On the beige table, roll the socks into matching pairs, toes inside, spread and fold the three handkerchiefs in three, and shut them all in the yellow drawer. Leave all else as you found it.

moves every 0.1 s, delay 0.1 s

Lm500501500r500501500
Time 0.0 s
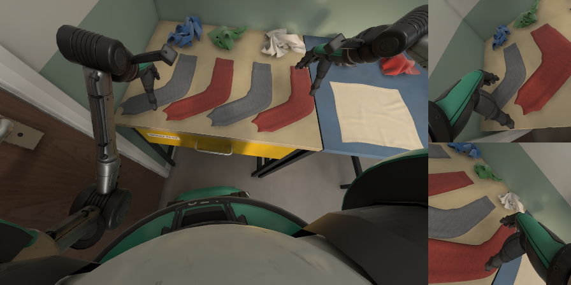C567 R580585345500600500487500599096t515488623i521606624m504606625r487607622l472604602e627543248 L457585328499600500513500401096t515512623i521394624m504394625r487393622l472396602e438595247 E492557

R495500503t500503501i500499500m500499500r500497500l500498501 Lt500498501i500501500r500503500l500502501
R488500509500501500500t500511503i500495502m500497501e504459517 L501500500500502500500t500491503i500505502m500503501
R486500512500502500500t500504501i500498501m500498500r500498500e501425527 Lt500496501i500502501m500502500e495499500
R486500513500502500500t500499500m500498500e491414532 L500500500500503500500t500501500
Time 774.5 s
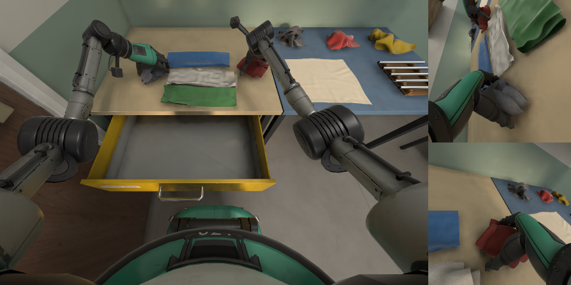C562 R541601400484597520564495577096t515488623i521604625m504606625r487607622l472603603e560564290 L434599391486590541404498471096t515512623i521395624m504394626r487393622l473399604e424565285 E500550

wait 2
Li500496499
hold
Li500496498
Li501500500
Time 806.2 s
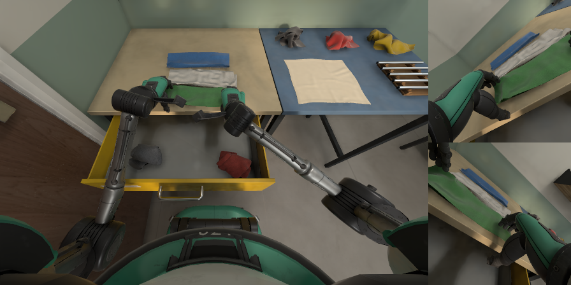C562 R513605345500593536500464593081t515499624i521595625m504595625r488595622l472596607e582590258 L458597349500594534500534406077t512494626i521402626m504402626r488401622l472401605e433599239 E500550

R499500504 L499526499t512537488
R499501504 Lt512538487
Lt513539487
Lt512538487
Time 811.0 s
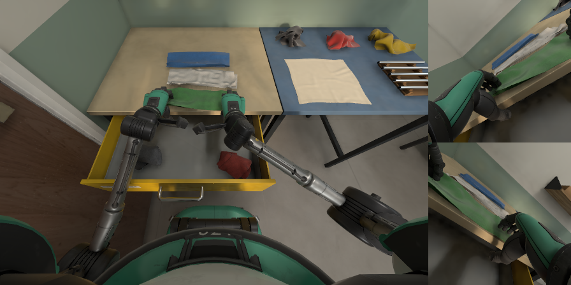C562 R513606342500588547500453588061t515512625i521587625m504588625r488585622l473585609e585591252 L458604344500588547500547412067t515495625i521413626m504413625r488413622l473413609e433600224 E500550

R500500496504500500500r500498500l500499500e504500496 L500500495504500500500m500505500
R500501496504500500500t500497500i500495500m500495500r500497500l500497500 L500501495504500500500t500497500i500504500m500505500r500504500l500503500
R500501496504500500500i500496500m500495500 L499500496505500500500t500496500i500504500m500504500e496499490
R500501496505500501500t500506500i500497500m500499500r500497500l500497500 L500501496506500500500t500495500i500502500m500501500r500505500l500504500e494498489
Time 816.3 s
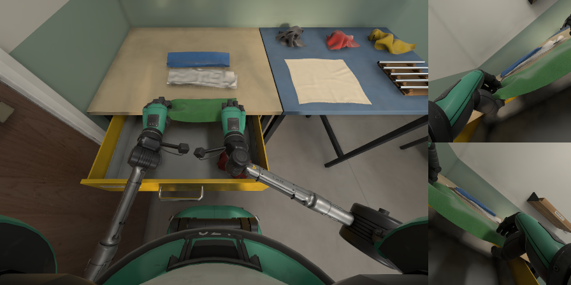C562 R513606336500572570499430572035t515522625i521572625m504572625r488573622l472574609e589592243 L458604338499571570500570429013t517459620i521432625m504430624r488433622l473431610e434597206 E500550

Lt499508503
Ri501499500 Lt500504501r500503499l500503500
Lt500502500m500502500
Rm501495499 Lt500502500
Rm501495500
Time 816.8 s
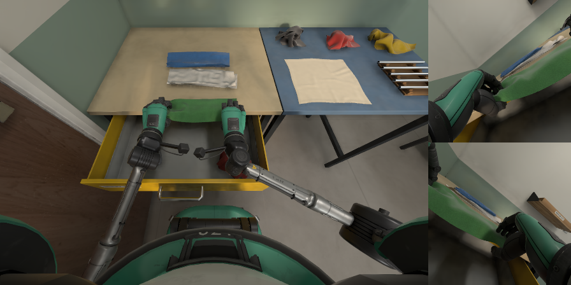C562 R513606336500572570500430572035t514522625i521572625m504572625r488573622l472574609e589592243 L458604338499571570500570429022t515468623i521432625m504431625r488436622l473436610e434597206 E500550

Rt500501500i500498500m500498500r500498500l500499500 Lt500502501i500502500
R500502501500500500500t501505499m500499500r500494500l500495500 L500503499t500503501m500501500r500501500l500499500
R500502502501500500500t501502500i499499500m499500500r500498500l500498500 L500502499500500499500t500504501i500501500r500498500l500496500
R500501503502500500500t501504500i499498500m500499500r500496500l500496500 L500502499t500504500i499500500m500501500r500496500l500494500
R500501503502500500500t501509498i500495499m500497500r500497500 L500501499500500500500t500502500i500502500m500503500r500498500l500496500e496499499
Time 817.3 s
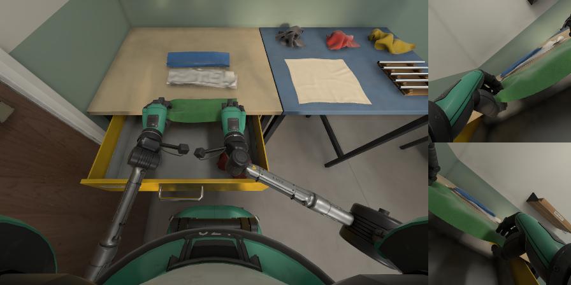C562 R513606336500571571500429571032t515525624i521571625m504572625r488570622l472571609e589592243 L458604338500571570500570429026t515472624i521431626m504430625r488434622l473433610e434597205 E500550

R500500502502500500500t500502500i500496500m500496500r500498500l500499500 L499500499i500503500m500504500e493499500
R500500501502500500500t499501500i500495500m500496500r500497500l500498500 L500499500500500500500t500496499i500503499m500502499r500504500l500504500e493499501
R500499501m500496500 L500499500t501487497i500507498m500503498
Rt500503499i500497499m500499499r500497500l500496500 L500499500t502479494i499511497m500505498
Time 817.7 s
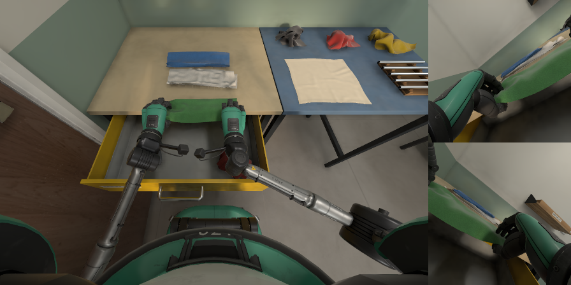C562 R513606336500568573499427568025t515529624i521568626m504569625r488566622l472568609e589592243 L458604337500571571500571429024t515471624i521433625m504432625r488435622l473432610e432597205 E500550

R500498500t501515496i500492498m500496499r500497500 L500498500t502476491i499513496m500506498
Rt503525491i500487496m501493498l500497500 L500498500500500500500t502482493i499512497m500506499r500501500l500502500
R500498499499500500500t502523491i499487496 L500498500i500511497m500505499r500502500
R500498499t502515494i499489496m500494498r500498500l500498500 L499499500m500505499r500503500l500503500
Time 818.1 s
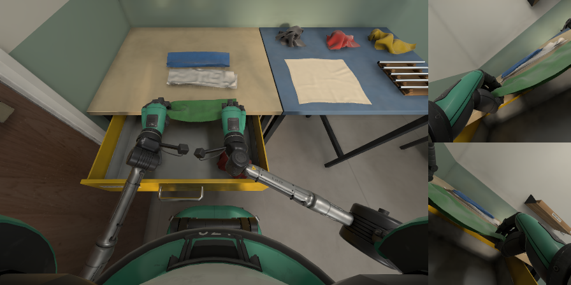C562 R513605336500568573499427568002t517546619i521562624m504564624r488563622l472565609e589592243 L458603337500571571500571429000t517453619i520439624m504436624r488437622l473435610e432596206 E500550

R500498499t501509497i499489497r500497500l500498500 L499498500t501490496i500511497m500505499r500503500l500503500
R501498500m500495499l500498500 L500498501t501489495i500512496m500505499r500503500
R501498499499500500500t501509496i500488496r500497500l500498500 L500497501m501505499r500503500l500502500
R500497499t501510495i500487496m500495499r500497500l500497500 L500498500t501488495i499513496m501505499l500502500
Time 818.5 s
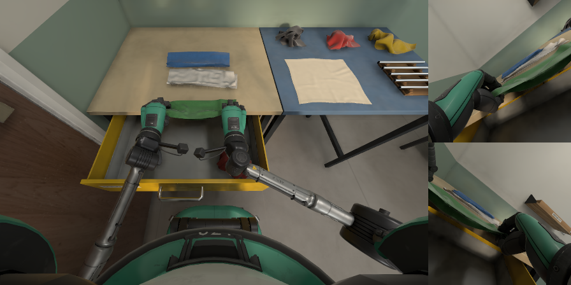C562 R513604336500569573499427569000t516548619i520561624m504561624r488560622l472562609e589592243 L458602337500571571500571429000t517453619i521440624m504439624r488440622l473438610e431596206 E500550

R500497499t501511495 L500498500t500491496i499511496m500503499
R500497500499500500500m500495498 L500498500t500489496i499512496m500504499r500501500l500502500
R500497500t501512495i499486495r500499500l500499500 L500498500t501488495i500514496r500502500
R500497500499500500500m501494498r500499500l500499500 L500498500t501487494i500514495m500505499
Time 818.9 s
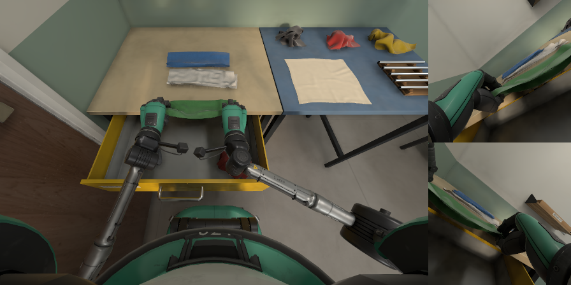C562 R513603336500570571499429570000t517548619i521561625m504560624r488558622l472560609e589592243 L458601337500571571500571429000t517452620i521439625m504441624r488442622l473441610e431596206 E500550

Lt501486493i499515494m500505498l500502500
Rt501512494i499485495r500499500l500499500 Lt500485493i499515494m500505498r500501500
Rr500499500
Rt502513494m500494498 Lr500501500
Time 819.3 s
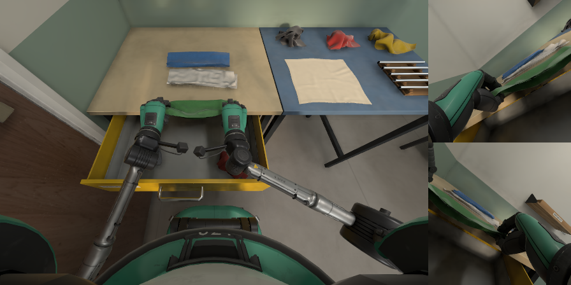C562 R513603336500570571499429570000t516548619i520561625m505560624r488557622l472559609e589592243 L458601337500571571500571429000t518452620i521439625m504443624r488444622l473443610e430596206 E500550

Rr500499500l501499500
Li499516494m500504499r500501500l500501500
Ri500484494m500493497 Lt500485493
Rl500499500
Rr500499500 Li498517494r500501500
Rt501514493 Lm501504498
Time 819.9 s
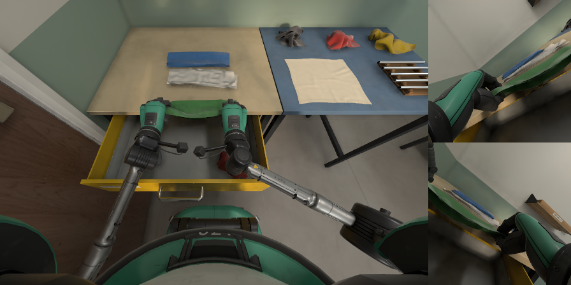C562 R513603336500570571499429570000t517548620i521561625m504560625r488555622l473557609e589592243 L458601337500571571500571429000t518451620i521439626m504444624r488446622l473444610e430596206 E500550

Lt500485492
Ll499501500
hold
R500496499498500500500 L499497499499500500500
R499490497495500500500 L499490498495500500500
R499486495492500500500 L498486496493500500500
R499487493491501500500 L498487493491500500500
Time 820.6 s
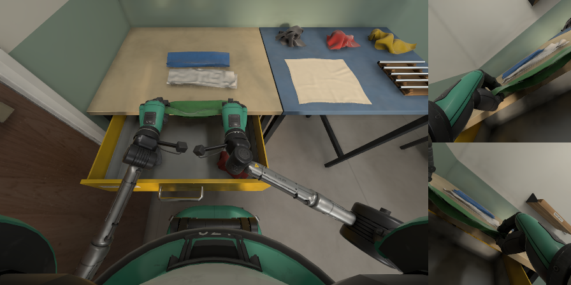C562 R513601335500572569499431572000t517548620i521561625m504560625r488555622l473557609e589591244 L458599337500573569500569427000t517451620i520439626m504444624r488446622l472445610e428596207 E500550

R499490490490500500500 L497491489490500500500
R498493485488500500500e497500504 L497493485488500500500
R498495482486500500500e496501505 L496495483486500500500
R497497482485500500500 L496496483485500500500
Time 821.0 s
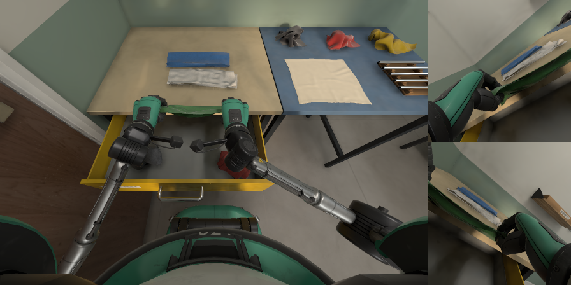C562 R512598330500582558500442582000t517548620i521561625m504560625r488555622l473557609e588592245 L457596332500581558500558419000t517451620i520439626m504444624r488446622l472445610e420594210 E500550

R497499487486500500500 L497499487486500500500
R497502494489500500500 L497502493489500500500
R498507498491500500500 L497507498491500500500
R498513500492500500500 L498512500491500500500e495499510
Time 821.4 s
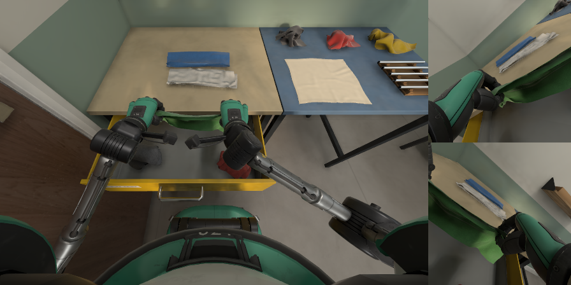C562 R511598324500591541500459591000t517548620i521561625m504559625r488555622l473557609e585593247 L456596326500591542500542409000t517451620i520439626m504444624r488446622l472445610e416593214 E500550

R498517500492500500500 L498517500491500500500
R498521500492500499500 L498521500492500500500
R499518500493500500500 L499518500494500500500
R500510500 L500509501497500500500
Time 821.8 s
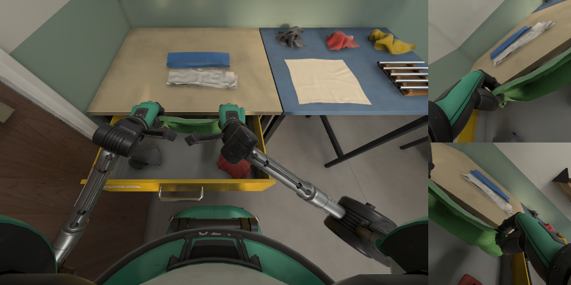C562 R510605324500595531500469595000t517548620i521561625m504559625r488555622l473557609e583593247 L455603326500595531500531405000t517451620i520439626m504444624r488446622l472445610e415593217 E500550

R500502500499500500500
hold
L500500499
hold
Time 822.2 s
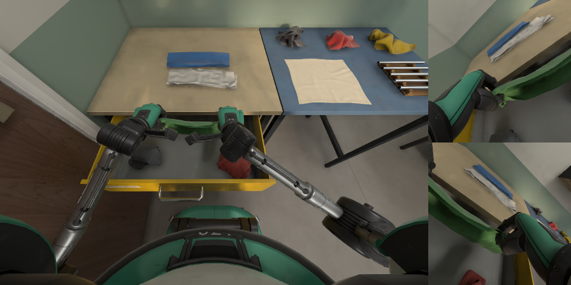C562 R510607324500596528500472596000t517548620i521561625m504559625r488555622l473557609e582594247 L454605326500596528500528404000t517452620i520439626m504444624r488446622l472445610e415594218 E500550

hold
hold
hold
hold
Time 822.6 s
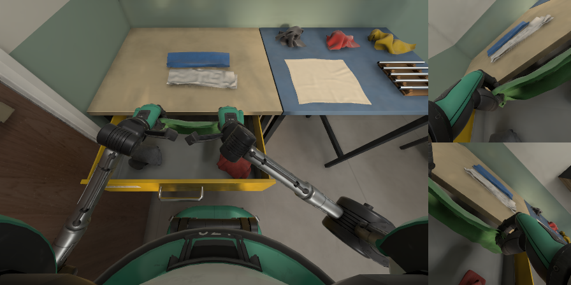C562 R510607324500596528500472596000t517548620i521561625m504559625r488555622l473557609e582594247 L454605326500596528500528404000t517452620i520439626m504444624r488446622l472445610e415594218 E500550

hold
hold
R500505503504500500500 L500505504504500500500
R500510506508500500500 L500510507508500500500
R500513508511500500500 L500513508510500500500
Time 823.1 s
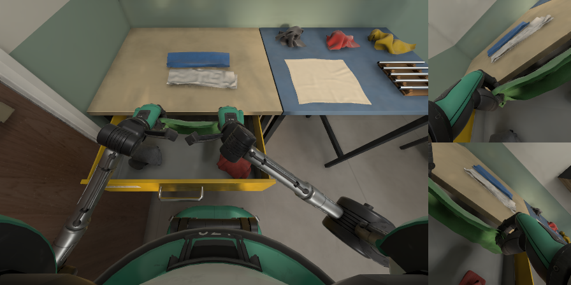C562 R510608324500596529500471596000t517548620i521561625m504559625r488555622l473557609e582594246 L454606326500595530500530405000t517452620i520439626m504444624r488446622l472445610e416594217 E500550

R500512507511500501500 L500513507511500500500
R500513506511500500500 L500513506511500500500
R500513505510500500500e505500495 L501513505510500500500
R499513505507500500500e503500498 L501513505507500500500
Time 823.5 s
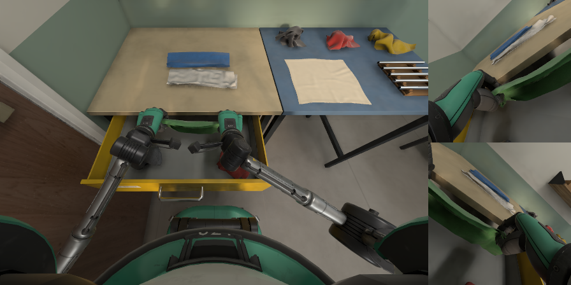C562 R510613328500590543500457590000t517548620i521561625m504559625r488555622l473557609e585594243 L454611330500590543500543410000t517452620i520439626m504444624r488446622l472445610e418594211 E500550

R500513505 L501513504
R500512505 L500513504
R500513504 L500514504t501484492i500518493
R500513504 L500513505
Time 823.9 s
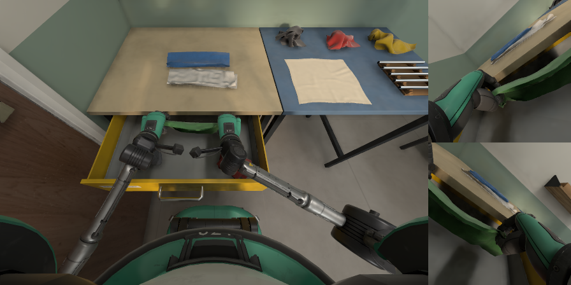C562 R510618330500587549500451587000t517548620i521561625m504559625r488555622l473557609e585594243 L455616332500587549500549413000t517452620i520439626m504445624r488446622l472445610e421594209 E500550

R500513503 L500515504r500501500
R500512500498500500500 L499514503496500500500
R500511497496500500500 L499514500494500500500
R500511495495500500500 L499511497494501500500
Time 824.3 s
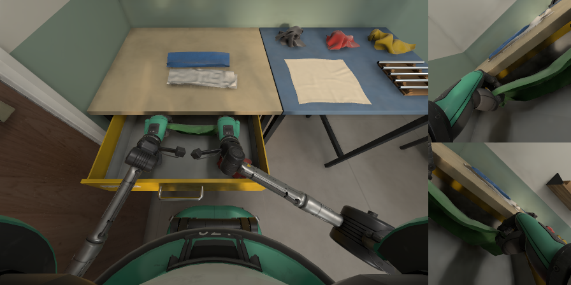C562 R510623331500588548500452588000t517548620i521561625m504559625r488555622l473557609e584594242 L455621333500587549501549413000t519452621i523439626m504446623r488447622l472445610e423595208 E500550

R500510494495500500500 L500510493494501500500m500503499
R500508492495500500500 L500508492494500500500
R500507492494500500500 L500508492494500500500
R500507492494500500500 L500507492494500500500
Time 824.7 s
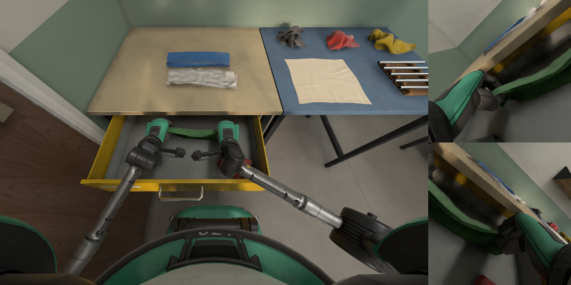C562 R510627328500591542500458591000t517548620i521561625m504559625r488555622l473557609e584594241 L455625330500591542500542409000t518452621i523439626m504446623r488447622l472445610e421594209 E500550

R500507492494500500500 L500507491494500500500
R500507491494500500500 L500507491494500500500
R500507491494500500500e502499501 L500507491494500500500
R500507492495500500500 L500506492494500500500
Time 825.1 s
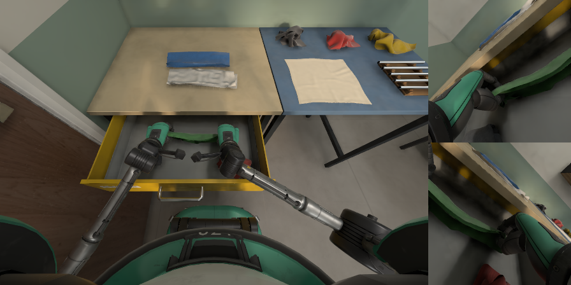C562 R510630325500594534500466594000t517548620i521561625m504559625r488555622l473557609e584595240 L454629326500594534500534406000t518452621i523439626m504446623r488447622l472445610e420594209 E500550

R500507492495500500500 L500507492495500500500
R500508492495500500500 L500507492495500500500
R500507493495500500500 L500507492495500500500
R500504495 L500504496
